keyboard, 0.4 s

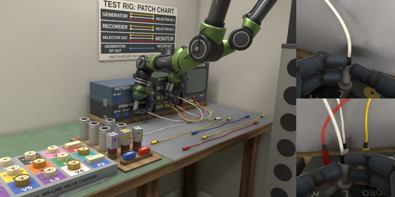R 146 313 1459, -2 100 5, -73 2 -69, 4, tips 0 -14 126, 12 7 130, -12 9 129. L -1 361 1325, 23 94 25, -69 34 -63, 4, tips 0 13 127, 12 -6 130, -12 -9 130. Base. Camera 413, 1 21 98, 100 -3 0

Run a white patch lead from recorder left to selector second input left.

R> z14 thumb 0 -13 8 index 0 18 5 middle 0 16 5 L> z15 thumb 0 15 8 index 0 -19 6 middle 0 -17 6
